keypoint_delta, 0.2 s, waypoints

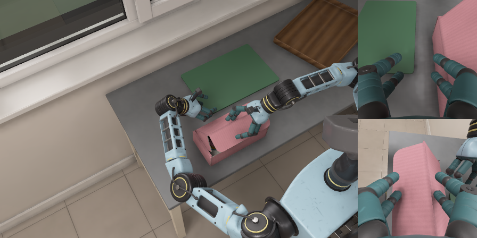R 141 1067 598, -70 70 -17, -41 -20 89, 57, tips 19 -37 131, 19 37 131, -19 37 131, -19 -37 132. L 43 1143 740, 67 63 38, 49 0 -87, 50, tips 18 33 131, 19 -33 131, -19 -33 131, -19 33 131. Base. Camera 2031, -5 86 51, 100 6 0

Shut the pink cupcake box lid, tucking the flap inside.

R498509503501502500496495506t500500500i500500500m500498501r500503500 L529514508496501504500502496i500500499m500500500r500500500 B500500500
